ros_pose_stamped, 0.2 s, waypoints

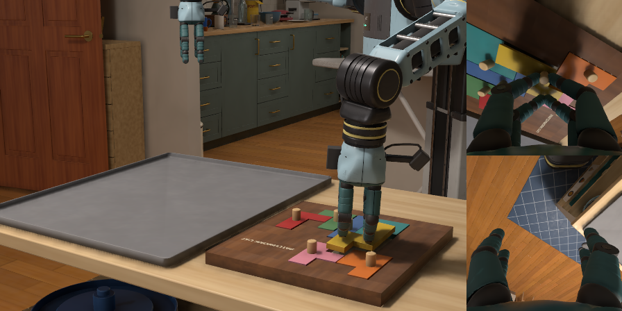R 517 -212 1029, 1 -1 -100, 0 100 -1, 112, tips 19 -66 131, 19 66 131, -19 66 131, -19 -66 131. L 327 637 849, 2 -10 -99, 25 96 -10, 7, tips 19 11 130, 19 -12 130, -19 -4 128, -19 6 128. Base. Camera 608 1587 1188, -11 -97 -23, -99 11 -1
right_pose: {position: {x: 0.5165, y: -0.2119, z: 1.0290}, orientation: {x: 0.000, y: 1.000, z: -0.006, w: 0.004}}
right_gripper: {position: 0.1117}
right_thumb: {thumb_x: 0.0186, thumb_y: -0.0659, thumb_z: 0.1311}
right_index: {index_x: 0.0186, index_y: 0.0657, index_z: 0.1312}
right_middle: {middle_x: -0.0186, middle_y: 0.0657, middle_z: 0.1312}
right_ring: {ring_x: -0.0186, ring_y: -0.0657, ring_z: 0.1312}
left_pose: {position: {x: 0.3273, y: 0.6373, z: 0.8489}, orientation: {x: 0.125, y: 0.991, z: -0.051, w: 0.018}}
left_gripper: {position: 0.0069}
left_thumb: {thumb_x: 0.0185, thumb_y: 0.0113, thumb_z: 0.1300}
left_index: {index_x: 0.0186, index_y: -0.0119, index_z: 0.1305}
left_middle: {middle_x: -0.0186, middle_y: -0.0043, middle_z: 0.1276}
left_ring: {ring_x: -0.0186, ring_y: 0.0056, ring_z: 0.1278}
base: {forward: 0.0000, left: 0.0000, turn_left: 0.000}

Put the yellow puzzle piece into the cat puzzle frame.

right_pose: {position: {x: 0.5164, y: -0.2119, z: 1.0290}, orientation: {x: 0.000, y: 1.000, z: -0.006, w: 0.004}}
left_pose: {position: {x: 0.3268, y: 0.6370, z: 0.8458}, orientation: {x: 0.125, y: 0.991, z: -0.050, w: 0.018}}
left_gripper: {position: 0.0000}
left_thumb: {thumb_x: 0.0185, thumb_y: -0.0104, thumb_z: 0.1181}
left_index: {index_x: 0.0186, index_y: 0.0230, index_z: 0.1065}
left_middle: {middle_x: -0.0186, middle_y: 0.0207, middle_z: 0.1096}
left_ring: {ring_x: -0.0186, ring_y: -0.0204, ring_z: 0.1098}
base: {forward: 0.0001, left: -0.0002, turn_left: 0.000}
